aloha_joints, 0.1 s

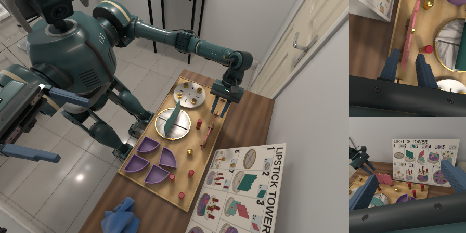R joints 34 89 26 139 -89 70 35, 358 -266 430, 91 29 -29, 33 -94 10, 110. L joints 77 19 -53 58 -95 94 -54, 599 87 147, 0 -47 -88, -100 0 0, 30. Torso joints 320. Base. Camera 598 -297 701, -23 45 -86, 89 45 0
[1.341, 0.323, -0.921, 1.013, -1.667, 1.649, -0.951, 0.27, 0.585, 1.547, 0.450, 2.433, -1.552, 1.217, 0.617, 1.00, 0.320, 0.000, 0.000, 0.000]

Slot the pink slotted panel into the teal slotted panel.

[1.316, 0.312, -0.934, 1.015, -1.678, 1.618, -0.951, 0.27, 0.585, 1.546, 0.450, 2.433, -1.553, 1.217, 0.616, 1.00, 0.320, 0.000, 0.000, 0.000]
